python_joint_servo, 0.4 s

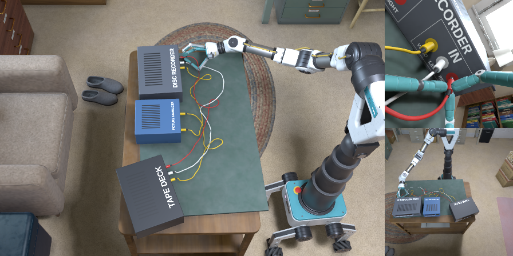R joints 9 35 16 68 82 -29 4, 673 -647 45, 95 -3 -31, 13 -87 47, 7, tips 0 -9 165, 10 6 165, -8 6 166. Torso joints 434. Base. Camera 795 769 1785, -7 -50 -86, -99 10 2
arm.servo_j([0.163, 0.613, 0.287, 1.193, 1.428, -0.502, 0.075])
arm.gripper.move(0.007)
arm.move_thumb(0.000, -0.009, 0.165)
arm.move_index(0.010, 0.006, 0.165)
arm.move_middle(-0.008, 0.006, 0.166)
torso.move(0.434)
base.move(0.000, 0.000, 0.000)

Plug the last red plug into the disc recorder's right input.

arm.servo_j([0.186, 0.608, 0.278, 1.167, 1.430, -0.499, 0.060])
arm.gripper.move(0.000)
arm.move_thumb(0.000, -0.001, 0.161)
arm.move_index(0.001, 0.001, 0.161)
arm.move_middle(0.002, -0.001, 0.160)
